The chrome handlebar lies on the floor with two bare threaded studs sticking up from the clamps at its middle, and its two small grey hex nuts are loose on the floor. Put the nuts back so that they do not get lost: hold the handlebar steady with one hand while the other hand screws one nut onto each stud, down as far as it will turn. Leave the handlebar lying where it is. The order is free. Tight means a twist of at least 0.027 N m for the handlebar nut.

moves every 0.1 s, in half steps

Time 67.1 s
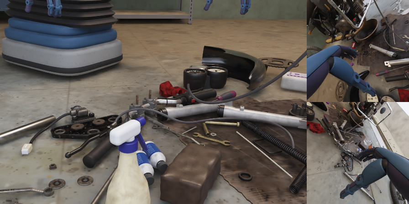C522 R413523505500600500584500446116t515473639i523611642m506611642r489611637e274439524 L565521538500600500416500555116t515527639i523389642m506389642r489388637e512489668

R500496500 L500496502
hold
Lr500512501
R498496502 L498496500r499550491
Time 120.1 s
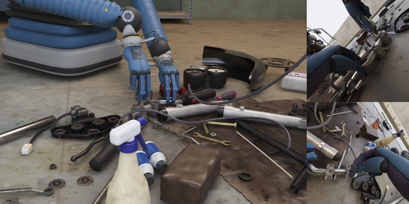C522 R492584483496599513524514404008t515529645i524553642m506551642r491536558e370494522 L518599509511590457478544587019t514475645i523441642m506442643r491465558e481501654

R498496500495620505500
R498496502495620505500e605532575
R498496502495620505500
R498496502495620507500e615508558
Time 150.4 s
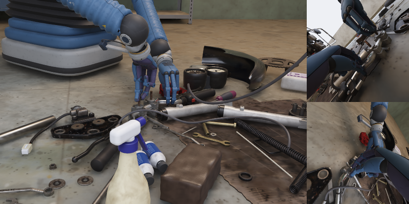C522 R492585483491599493553511584010t514527644i523552641m506552641r491532567e387468496 L518599509511590458478544587018t514475645i523442642m506442643r491465558e480501655

R500496500498594500500t502516499i499495498m499492497r500501496 Li498516493m499515493
R498496500498582500500
R498498500498576498500r500501497
R500498502498572498500m500491496r500501497e460522515 Lt502472498i497515494m500514494
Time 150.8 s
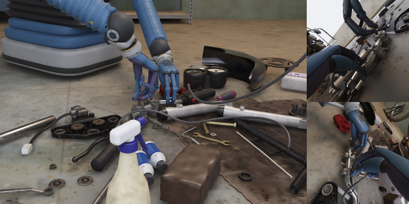C522 R492585483487599498593512536009t514529644i523552641m506553642r491533563e375468494 L518599509511590458477544587018t514475645i524442642m506442643r491465558e481501655

R498498502498568500500e465534526
R498498500496568501500r500501497
R500496500496568501500
R498498500496570501500r500501498 Lt502471497i498516493m499515492
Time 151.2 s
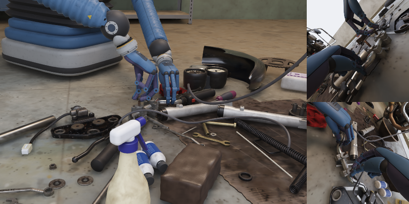C522 R492585483487599504598513486009t514529644i523553641m506553642r491534559e367473499 L518599509511590457477544587018t514475645i523441642m507442643r491465558e480501655

R498498500497574503500
R498498500497580503500
R498498500497590503500
R498498500495604503500
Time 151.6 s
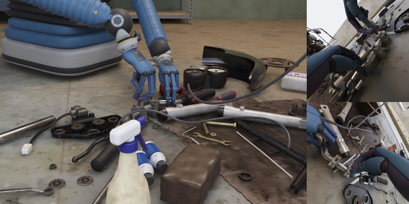C522 R492585484490599510573514434009t514529644i523553641m506553642r491535558e365486511 L518599509511590457478544587018t514475645i523441642m506442642r491465558e480501655

R498498500495614503500e542570589
R496498501495618503500
R496498501493620506500e580550583
R496498501495620507500
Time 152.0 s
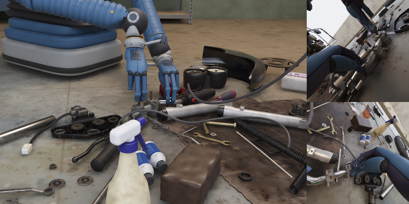C522 R492585483499599514498514401009t515529644i523553641m506552642r491535558e376498529 L518599509511590457478544587018t514475645i523442642m506442642r491465558e481501655

R496496501495620505500
R497496503495620505500e611516565
R497496503495620507500
R498496502497620507500
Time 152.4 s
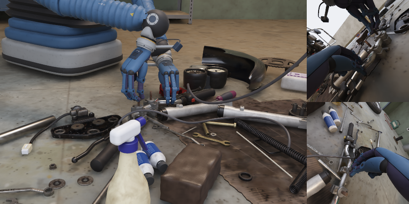C522 R492585483507599509421511440009t515528644i523552641m506552642r491535558e397503543 L518599509511590457478544587018t514475645i523441642m506442642r491465558e480501654

R498496502497618505500e610482535
R499496504495618505500
R499496504497588505500
R499496504499540504500
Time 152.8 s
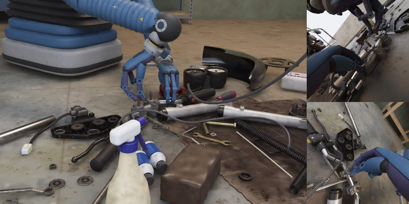C522 R492585483509600501401508515009t515528644i523552641m506552642r491535558e416499550 L518599509511590457478544587018t514475645i523442642m506442642r491465558e480501654

hold
R498496500
hold
hold
hold
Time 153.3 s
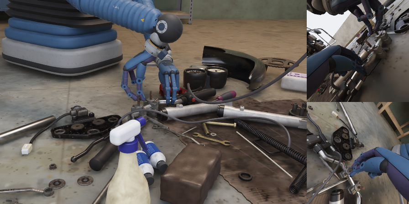C522 R492586484507600501402507519009t515528644i523552641m506552642r491535558e417499550 L518599510511590457478544587018t514475645i523442642m506442642r491465558e480501655

R500496498500494498500t501510500i500497499m500495497r500501500
R500496498500486498500t500502500i500499500m500499499r500501500
R498496498500466500500t500499500i500501500m500501500r500499500
R498496498500442500500r500499500
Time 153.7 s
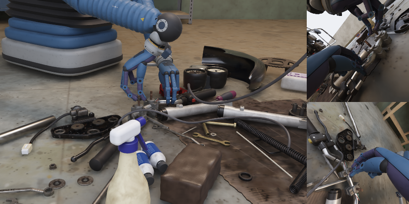C522 R492585484507600502400507502012t515526644i523553641m506553642r491535558e415499549 L518599509511590457478544587018t514475645i523442642m506442642r491465558e480501655

R499496496502414498500t500499500i500501500m500501500e435514476
R502496498503392495500i500501500m500502500
R500498498503382497500t500497500i500504500m500504500
R502496500503378497500t499496500i500505500m500507500r500498504e398500447
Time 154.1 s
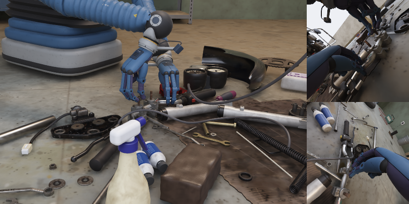C522 R492586483504599510428510431017t515524644i523556641m506556642r491535558e398503543 L518599509511590458478544587018t514475645i523442642m506442642r491465558e480501655

R502494500503378495500t499495500r500498507
R500496502503378495500i500503501r500499508e399480432
R502496502503378495500t501500500r500499507
R502494502503378495500t500502500r500499505e419458424
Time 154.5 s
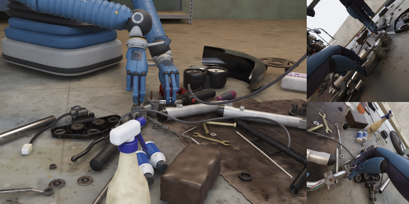C522 R492586483495599512509512401024t515521644i523560642m506561642r491532568e377499530 L518599509511590458477544587018t514475645i523441642m506442642r491465558e481501655

R502494502505378495500
R500494502505382495500t500501500e450438415
R500494502505392495500r500500501
R500494502505400495500
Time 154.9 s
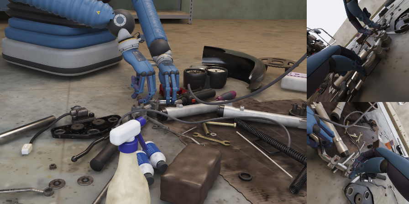C522 R491586484488599507579514440023t515522644i523560642m506561642r491532570e366486512 L518599509511590458477544587018t514475645i523441642m506442642r491465558e480501654

R502494502505410495500
R502492500503424495500
R500492500503432497500e529442444
R500494500503434497500e536446451
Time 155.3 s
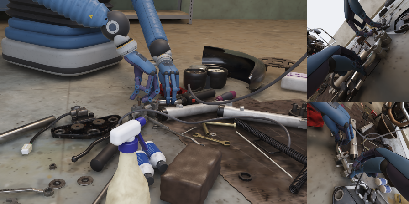C522 R491586484487599502599514492023t515522644i523560642m506561642r491532570e368474500 L518599509511590458477544587018t514475645i523441642m506442642r491465558e480501654

R500492498503436497500
R500494502503436497500
R500494502504434499500
R500494502504432499500
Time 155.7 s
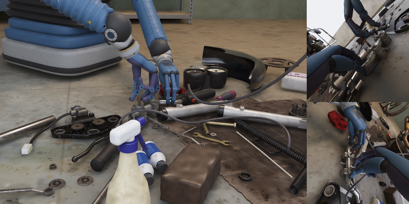C522 R491586483488599498591512539023t515522644i523560642m506561642r491532570e374468495 L518599509511590458477544587018t514475645i523441642m506442642r491465558e480501655

R502494502502426498500
R500494502502418498500
R498494502502408500500
R498496502502394500500e594498518
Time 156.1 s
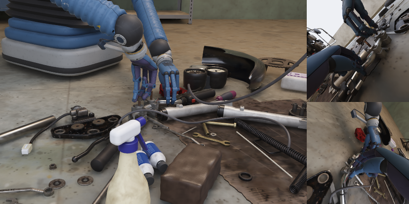C522 R491586484493599493550510586023t515522644i523560642m506561642r491532570e384469497 L518599509511590458477544587018t514475645i523441642m506442642r491465558e480501655

R498496502504384499500
R500494500504380499500
R498494498502398500500
R500494498500444500500e556492512
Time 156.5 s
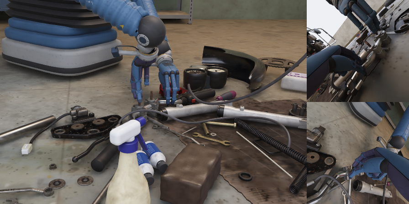C522 R491586484501600493477507597023t515522644i523560642m506561642r491532570e402467500 L518599509511590458477544587018t514475645i523441642m506442642r491465558e480501654

R500496498498482502500
Lt503471497i498516494m499514494
L498496500
hold
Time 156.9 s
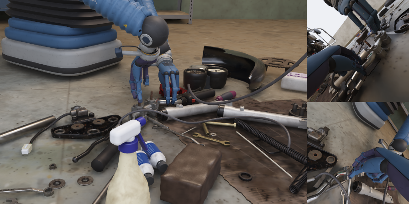C522 R492586484500600492473507596023t515522644i523560642m506561642r491532570e405466500 L518599509511590458477544587018t514475645i523441643m505442643r491465558e480501654

hold
L500496500t503473497
hold
Ri500499500m500498500
R500494502500502500500i500495500m500495500 Lt502475498i498514494m500513494
R500494502500504500500m500495500 Lt502477498m500512494
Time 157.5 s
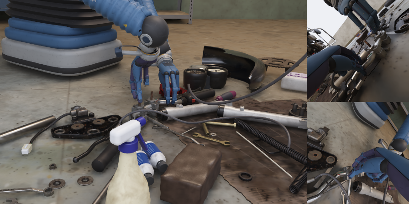C522 R492585484500600492475507596020t515522644i523557642m506557642r491532570e405466500 L518599509511590457478544587019t515475644i524441643m505442643r491465558e480501654

R500496500500510500500i500495500m500495500 Lt502478499i498513495
R500496500498518500500i500498500m500498500 Lt502479499m500511495
R500496502498534500500t500505500i500499499m500499499r500500499
R500496502498552500500t500512500i499496498m500496498r500500496 Lt502480499i498512495
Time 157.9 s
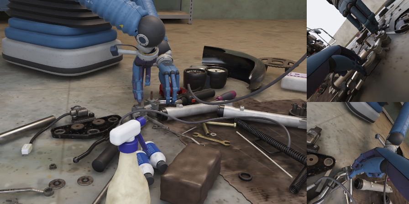C522 R492586483498600492494508599015t515524644i523554642m506554642r491532570e402467500 L518599509511590457478544587019t515475644i524441643m506442643r491465558e480501654

R498496500498580500500t501518500i499494498m500494497e443514492
R500496500496604501500t501517500i499494498r500500496
R500496502496610501500t501515499i500495499m499493497r500501496 L498496500
R500496502498604500500t501514499m499491497e424508492
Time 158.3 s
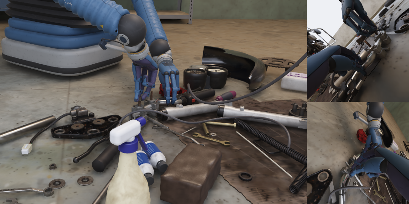C522 R492586483490599493561511578007t514529645i523549640m506553641r491532564e386469497 L518599509511590457478544587019t515475644i523441642m506442643r491465558e480501655

R500498500498594500500r500501497
R500496500498584498500t501514499m500490496r500501497
R498496500498578498500r500501497 L500496502
R498498500498574500500i499496498r500501497e459526519
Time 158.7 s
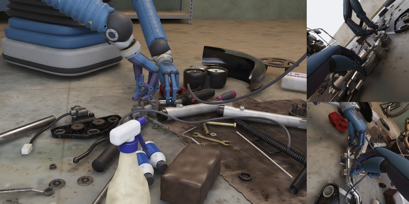C522 R492585483487599499595512528007t515530644i523549641m506554642r491534560e374468495 L518599509511590457478544587019t515475644i523441642m506442643r491465558e481501655

R498498500498570500500
R498498500496568501500r500502498e472536529
R498496498496566501500
R496498499497570503500t503514499i499497499m499488494 L500496500
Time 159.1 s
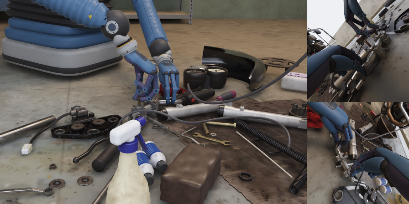C522 R492585484487599505597513479006t513530644i523548640m506555642r491536558e367475500 L518599509511590457478544587019t515475644i523441642m506442643r491465558e481501655

R498498498497576503500
R498498500497582503500t505511500m500490496
R496500499495592503500t505510500i499498499m500490496
R495500497495606503500t502506500i500501500m500491496 L500496502t500479499
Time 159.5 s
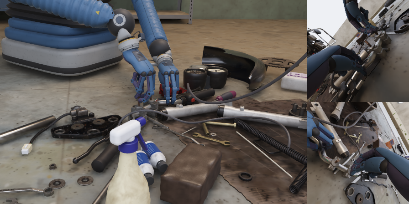C522 R492585484491599511565514426004t516532644i523545639m506556643r491536558e365487513 L518599509511590457478544587019t515475644i523441642m506442643r491465558e481501655

R495498497495614503500t500504500i500503501e544566588
R493500497495618505500
R494500499495620505500t501506500m499486493e582548584
R494500501495622507500t501511500i499499500
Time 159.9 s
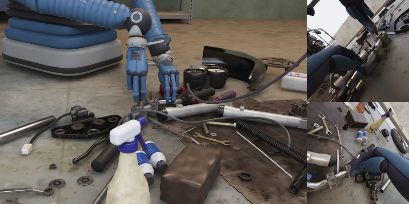C522 R492585483501599514485514402004t515531644i523546640m506555643r491536558e377499531 L517599509511590457478544587019t515475644i523441642m506442643r491465558e480501654

R492500502495622507500t501509500e606524571
R493498504495620507500t501511499i500501501m500488495e610512561
R493500506495620507500t502513499m500484493e613502555
R495500507497620507500t502517499i500499500m500486494e615490546
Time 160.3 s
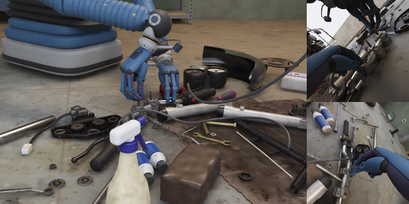C522 R492585482508599507414511450005t515529644i522545640m507554642r491536558e398503544 L518599509511590457478544587019t514475644i523441642m506442643r491465558e480501654

R496500509497620507500m499487494
R498500511499618506500t501515499i501502501m499489494 L498498500
R498502511499584504500t502513500i501503502m499490495
R500502508500538502500t503512500
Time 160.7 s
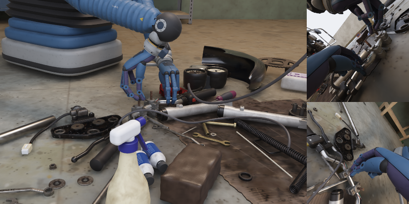C522 R492585483508600500402508518006t513528644i523546640m507553642r491536558e417499551 L518599509511590457478544587019t514475644i523441642m506441643r491465558e480501654

R499500504500508502500
Rt504514500m499487494
R501502504t504513500i499500500m499489495
R501502504500498500500t501506500m500495498
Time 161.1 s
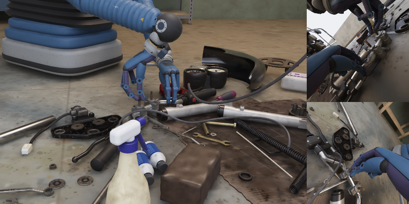C522 R492585483508600500402508518007t514528645i523547641m506553642r491536558e418499551 L518599509511590457477544587019t514475644i523441642m506441643r491465558e480501654

R501500504502492500500t500501500i501500500m500501500 L496496501
R499500504502474500500t500499500i501501500
R498500502502450500500i500501500m500502500
R500500500502422498500i499502500e444512480 Lt503479499i498513495m500512494
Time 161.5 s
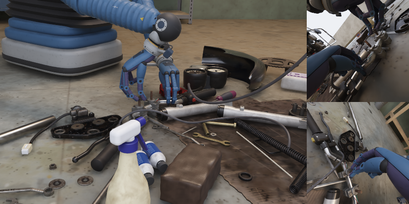C522 R492586483508600503401508493011t514525644i524548641m506554642r491536558e414500550 L518599510511590457477544587019t514475644i523441642m506442643r491465558e480501655

R502498500503396497500t500499500i500502500m500503500
R500498500503382497500t500495500i500507500m500506500r500499502
R500496500503378497500t500494500i501512500r500498506e397506451 L498498498
R500496500503378497500i500511501r500496508
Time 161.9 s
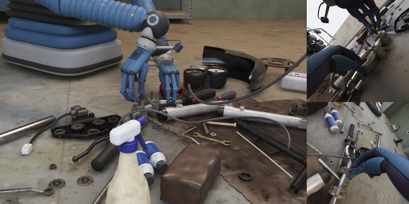C522 R492586483503599511439510421024t514520644i524558641m506560642r491534562e394503543 L518599509511590458477544587019t514475644i523441642m506442643r491465558e480501654

R502496502503376497500t501499500i500505501r500497508
R503496503503376497500t501502500r500498506e404474429
R502496502503378495500t501503500
R500496502505378495500r500500502e424452417 L498496500
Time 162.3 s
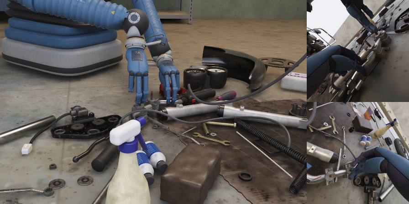C522 R492586484494599512523513404024t515521644i524561642m506561642r491531569e374498528 L518599509511590458477544587019t514475644i523441642m506442643r491465558e481501654

R501496504505378497500
R500494500503386497500t500501500e462436414
R500494500503398495500
R498494500505406495500
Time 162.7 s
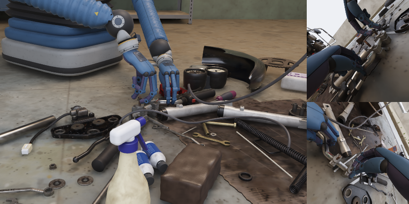C522 R492586484487599506585514450023t515522644i524561642m506561642r491531570e365485511 L518599509511590458477544587019t515475644i523441642m506442643r491465558e481501655

R498494500505418497500
R500494498503428497500e526440443
R498496500503432497500e536442449
R500494500503432497500
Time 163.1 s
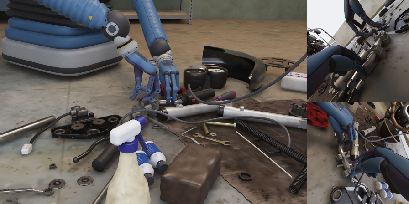C522 R491586484487599502599513500023t515522644i524561642m506561642r491531570e369473498 L518599509511590458477544587019t515475644i523441642m506442643r491465558e481501654

R498494498502432498500
R500496500502434498500
R500494502503434497500 L498496500
R501494504504428499500
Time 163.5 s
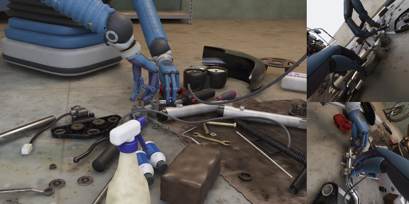C522 R491586484489599497587511548023t515522644i524561642m506561642r491531570e375469496 L518599509511590458477544587019t515475644i523441642m506442643r491465558e481501654

R498496500502418500500
R500496500502410498500
R498496500502396498500e589500515
R498494502502386500500
